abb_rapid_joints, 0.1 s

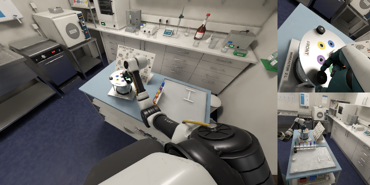R joints 37 1 91 17 -94 -21, 587 -188 185, 0 0 -100, 89 46 0, 19, tips 12 23 124, 17 69 125, 6 45 70, -10 42 62, -22 41 56. Torso joints 449. Base. Head -25 50. Camera 62 -36 688, 58 -27 -77, -42 -91 0
MoveAbsJ [36.5,0.9,91.1,16.8,-93.6,-21.4], vmax, fine, tool0;
g_MoveTo 19.0;
Set_thumb [11.7,22.8,124.0];
Set_index [17.5,68.9,125.3];
Set_middle [6.3,44.8,69.9];
Set_ring [-9.7,42.0,61.6];
Set_little [-21.8,40.9,56.0];
Set_torso [449.4];
Set_base [0.0,0.0,0.0];
Set_head [-25.0,49.9];

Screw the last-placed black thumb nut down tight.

MoveAbsJ [36.5,0.9,91.1,16.8,-93.5,-21.4], vmax, fine, tool0;
g_MoveTo 10.4;
Set_thumb [-3.3,29.9,124.0];
Set_index [31.5,61.9,125.3];
Set_middle [6.3,44.8,69.1];
Set_little [-20.9,41.0,55.2];
Set_head [-24.9,49.9];
